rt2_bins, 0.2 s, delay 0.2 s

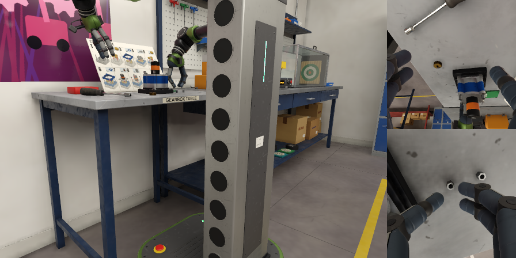R 395 -196 893, 5 -13 -99, -21 -97 11, 18, tips 0 -18 145, 12 17 146, -12 17 147. L 400 182 1012, -10 -36 -93, 97 -26 0, 96, tips 0 57 145, 12 -56 147, -12 -56 147. Base. Camera -521 670 918, 67 -72 -20, -73 -68 1

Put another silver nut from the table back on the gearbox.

0 128 127 125 136 131 149 219 128 128 128 128 128 128 128 128 128 128 128 128 128 128 128 61 128 128 128 128 128 128 128 128 128 128 128 128
